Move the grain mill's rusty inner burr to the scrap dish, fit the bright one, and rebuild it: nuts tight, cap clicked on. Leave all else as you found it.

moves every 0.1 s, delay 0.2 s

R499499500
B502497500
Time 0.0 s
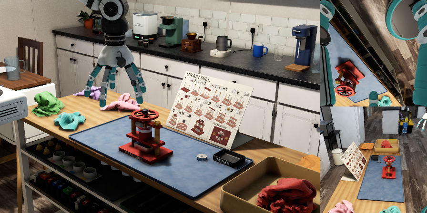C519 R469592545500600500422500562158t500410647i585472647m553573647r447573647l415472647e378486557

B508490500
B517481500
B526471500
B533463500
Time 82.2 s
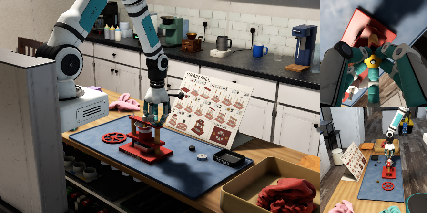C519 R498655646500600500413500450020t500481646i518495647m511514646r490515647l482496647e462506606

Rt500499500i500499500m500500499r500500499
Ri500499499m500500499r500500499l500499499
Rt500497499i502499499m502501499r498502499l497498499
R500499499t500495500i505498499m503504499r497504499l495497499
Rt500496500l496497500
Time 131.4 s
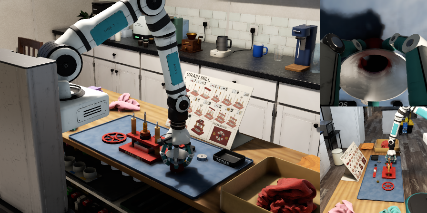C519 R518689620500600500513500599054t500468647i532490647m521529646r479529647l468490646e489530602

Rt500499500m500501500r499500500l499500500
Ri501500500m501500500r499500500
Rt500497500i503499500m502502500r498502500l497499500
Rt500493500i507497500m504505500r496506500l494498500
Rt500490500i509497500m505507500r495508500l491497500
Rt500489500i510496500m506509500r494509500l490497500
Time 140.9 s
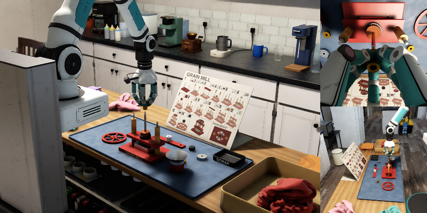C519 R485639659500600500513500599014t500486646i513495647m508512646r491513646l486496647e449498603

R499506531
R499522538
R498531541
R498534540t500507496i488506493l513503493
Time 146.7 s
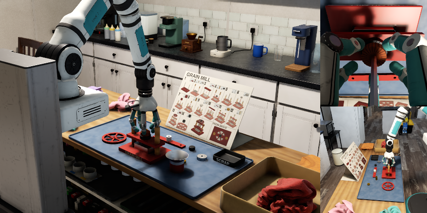C519 R485669659500600500513500599054t500465647i533489647m521528647r480528647l467489647e460516620

hold
Rt500503500i498501500m499499500r501498500l503501500
Rt500506500i495502500m497496500r503496500l506502500
Rt500506500r503496500
Rt500506500i495502500m497496500r503496500l506502500
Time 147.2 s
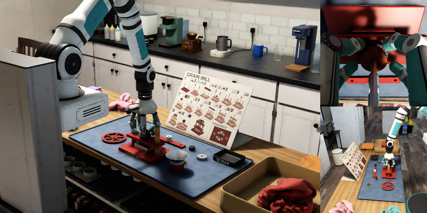C519 R485671659500600500513500599052t500467647i532490647m520528647r480527647l468489647e461517621

Rt500506500i495502500m497496500r503496500l506502500
Rt500504500i495502500m497496500r503496500l506502500
Rt500500499i494502500m497496500r503495500l506502500
Rt500504498i496501498m498498499r502497498l504501498
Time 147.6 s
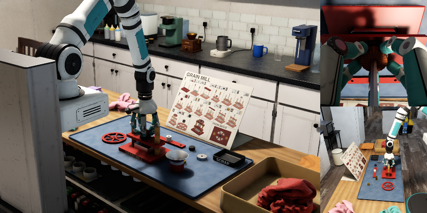C519 R485671659500600500513500599040t500473647i527492647m517523647r484523647l475492647e460517621

Rt500508497i492502496m496494496r504494496l508503495
Rt500511496i488504493m493491494r507490494l513505493
R500498499t500511496i487504494m492489494r508489494l514505493
R500495499t500510496l513504494
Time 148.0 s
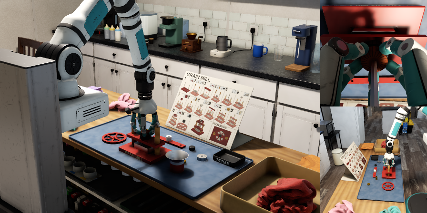C519 R485672659500600500513500599037t500475647i525492647m516522646r484522646l476492647e461517621

R500491499i487503494m493490495
R500484499
R500477499
R500468498
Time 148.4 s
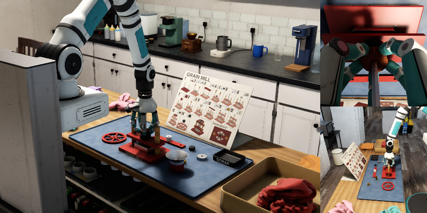C519 R485669659500600500513500599037t500475647i525493647m516522646r484522646l476492647e460516620

R500462498
R501459498
R501461499
R500467499
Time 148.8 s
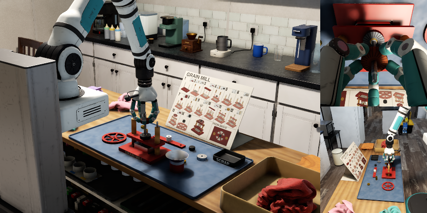C519 R485655659500600500513500599037t500475647i525493647m516522646r484522646l476492647e456508614

R500474499
R500485498
hold
hold
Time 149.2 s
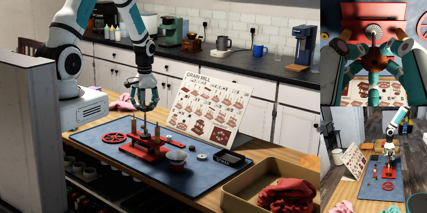C519 R485642659500600500513500599037t500475647i525493647m516522646r484522646l476492647e450500605

hold
R510493497
R522490494
R536495491
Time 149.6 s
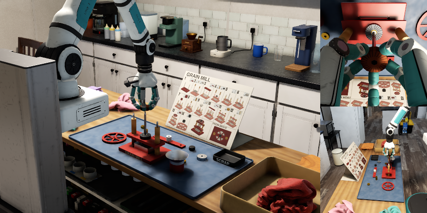C519 R485642659500600500513500599037t500475647i525493647m516522646r484522646l476492647e450500605

R546505488500501500500
R551511487i487502494r509490495
R551514487
R550516487500501500500
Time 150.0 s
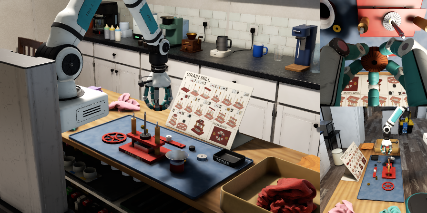C519 R502642655500600500514500599037t500475647i525493647m516522646r484522646l476492647e457502604

R549517487
R549518487
R549518487500501499500
R548519488
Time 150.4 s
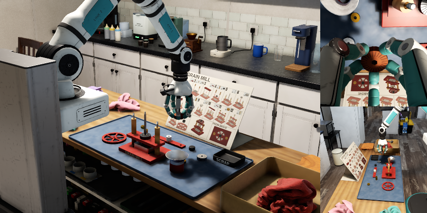C519 R523650650499600500515500599037t500475647i525492647m516522646r485522647l476492647e470510605

R548519488
R548520488
R547521488500501499500
R546523489
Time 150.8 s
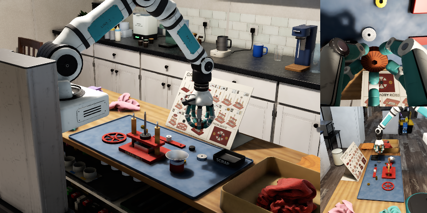C519 R544658644499600500515500599037t500475647i525492647m516522646r485522647l476493647e483522604

R545524489
R542528489
R536531491501501499500
R524529494
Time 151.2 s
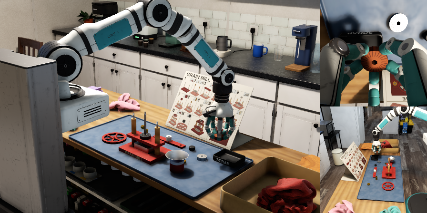C519 R566671639499600499516501599037t500475647i525492647m516522646r485522647l476493647e497544602

R513524497m492490495r508490494l513502494
R504513499
hold
R499498500
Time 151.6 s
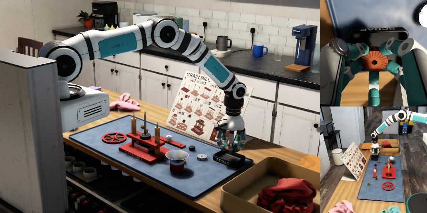C519 R574681637499600500517500599037t500475647i525492647m516522646r485522647l476492647e501555601

hold
R499500500
R498506500
R498513500
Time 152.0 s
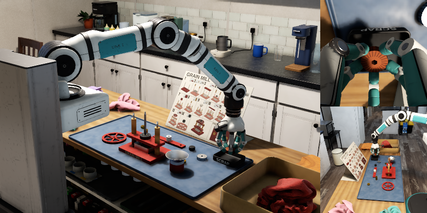C519 R574682637500600500517500599037t500475647i525492647m516522646r485522646l477492647e501557601

R498518500
R498518500
R499514499
R499509499t500507497i490502496m494493496r506492496l510502496
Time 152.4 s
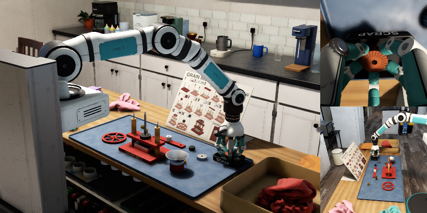C519 R573689637500600500517500599037t500475647i525492647m516522646r485522646l477492647e502563602

R499504499t500502499i496501499m498498499r502497499l503501499
Rt500499500i501500500m501500500r500501500l499500500
hold
Rt500499500m500501500r500501500
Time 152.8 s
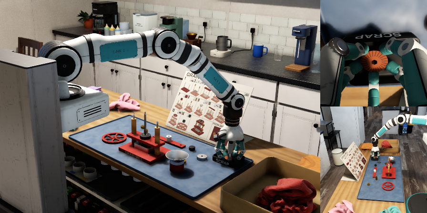C519 R573692637500600500517500599038t500474647i526492647m517522647r484522647l476492647e502565602

Ri501499500m500501500l499500500
Rt500497500i503498500m501502500r498502500l496499500
Rt500496500i505497500m502503500r497503500l494498500
Ri505497500r497504500l494498500
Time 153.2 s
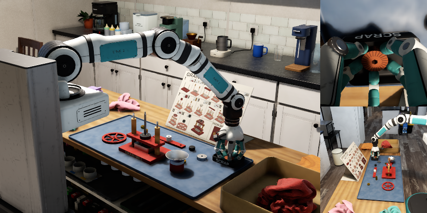C519 R573692637500600500517500599042t500472647i527492647m518524647r484524647l475492647e502565602

Ri505497500m501500499r497504499l494498500
Rt500499500i505497501m499499500l494498501
Ri505497501m499498500r497505501
Ri505497501m499499500l494498502
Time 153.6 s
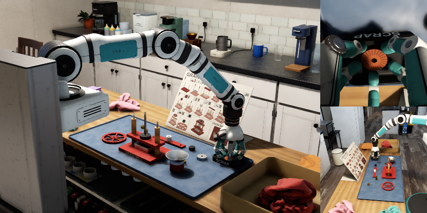C519 R573691637500600500517500599046t500470647i529492646m519526646r483524645l473491645e502565602

Rt500499500
Ri505497502l494497502
R499500499r497505502
R499491498i505497502l494497502
R497481499t500497500i506496501m501502500r496507502l491497502
R487474501500502500500m502503500r498503501l495499501
R473474504500504500500i499500499r500499499l500501499
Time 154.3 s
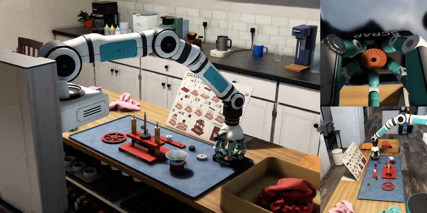C519 R573689637500600500517500599049t500469647i534489647m518525646r480529647l468489647e501561602

R461483506500506500500i497502499r501497499l503501499
R455495508500508500500l503501499
R454506509499508501500i498501500r501498500
R459512507500507501500
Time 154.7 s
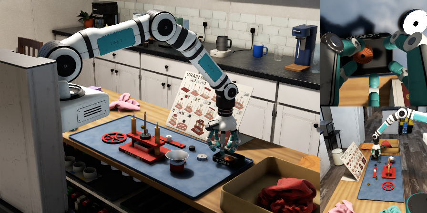C519 R564681639501600501522499597053t500466647i534488647m520527647r479529647l466489647e498548603

R471516504500505500500
R484516502500503500500
R493510500
R498503500
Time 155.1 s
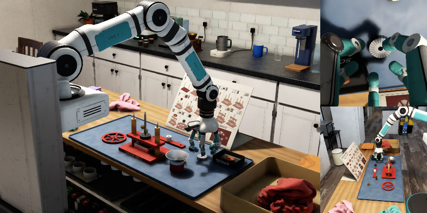C519 R547686643501600500532500595052t500466647i533489647m520527647r480527646l467489647e493543608

hold
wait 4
R499499500
hold
hold
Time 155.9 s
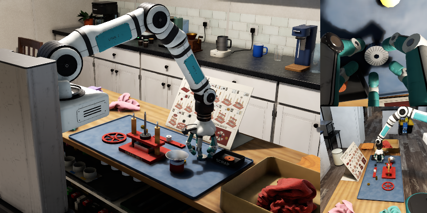C519 R546689643500600500533500594052t500466647i533489647m520527647r480527646l467489647e493545609

R499499499
hold
R499500500500502500500
R499501502500504500500
R499503503500505500500
R500506502500505500500
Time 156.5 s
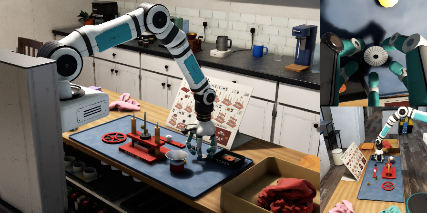C519 R545689643500600500535500594052t500466647i533489647m520527647r480527646l467489647e493545609

R500509501500504500500
R499509500
R499506499
hold
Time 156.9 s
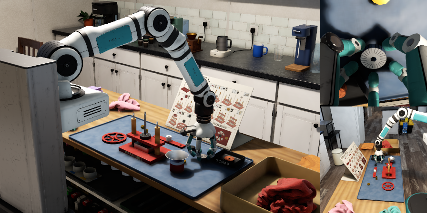C519 R545692645500600500541500591052t500466647i533489647m520527647r480527646l467489647e494548610

hold
Rt500502500i498501500m499499500r501499500l502501500
Rt500506500i495502500m497496500r503496500l505502500
hold
Rt500506500i495501500m497496500r503496500l505502500
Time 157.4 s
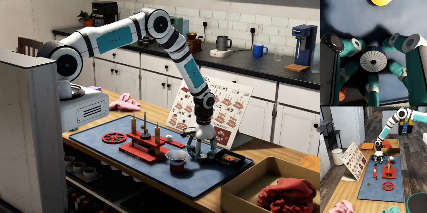C519 R545693644500600500541500591050t500467647i532490647m520527647r480527646l468490647e494549610

Rt500506500i495501500m497496500r503496500l505502500
Rt500506500i495501500m497496500r503496500l505501500
Rt500500499i495502500m499500500r500499500l501500500
Rt500504498i497501498m497497498r502497498l504501498
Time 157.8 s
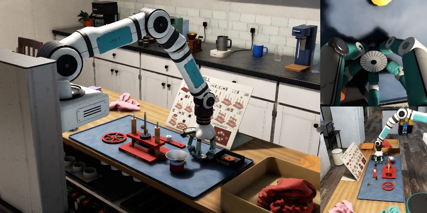C519 R545693644500600500541500591038t500474648i526491647m516523647r484522647l474492647e494549610

Rt500508497i493503496m495492496r505493496l509503496
Rt500511496i489504494m493489494r508489494l514504494
Ri488504494m493489494
R499496499
R499493499
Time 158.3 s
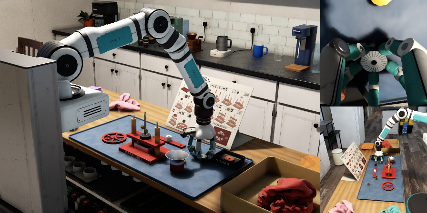C519 R545693644500600500541500591037t500475647i524492646m516522646r485522646l475492647e494549610

R500489500i489504495
R500487500
R499485499
R499484499
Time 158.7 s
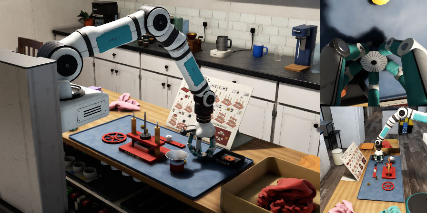C519 R545690645500600500541500591037t500475647i524492646m516522646r484522646l475492647e493546610

R500489499
hold
hold
hold
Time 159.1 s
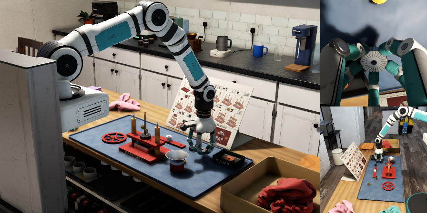C519 R545686644500600500541500591037t500475647i524492646m516522646r484522646l475492647e492543609

R496486500500499500500
R491472501500498500500
R481461504500497500500
R470458505500496500500
R463457507500495500500
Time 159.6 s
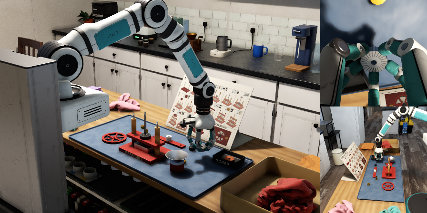C519 R544680645500600500540500592036t500475647i524492646m516522646r485522646l475492647e490538609

R459460508500494500500
R458463509500493501500
R457465508500493501500
R456465508500493501500
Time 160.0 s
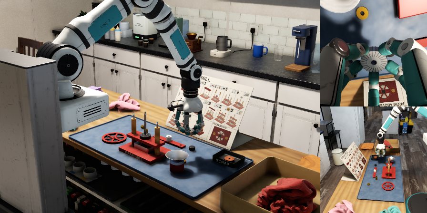C519 R529663648501600500533500594036t500475647i524492646m516522646r485522646l475492647e479521608

R455466509500493500500
R455467509500494500500
R455468509500494501500
R454470509500495501500
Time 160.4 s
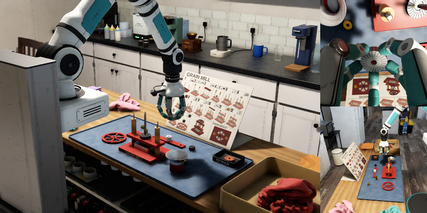C519 R508647653501600500522500598036t500475647i524492646m516522646r485522646l475492647e461504605

R455475508500495501500
R464488506
R475500504500498501500
R488504502
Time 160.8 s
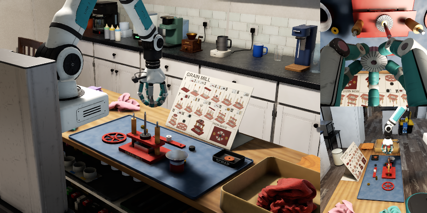C519 R489636658501600500514500599036t500475647i524492646m516522646r485522646l475492647e449497601

hold
hold
Rt500510495r506489494l513504494
hold
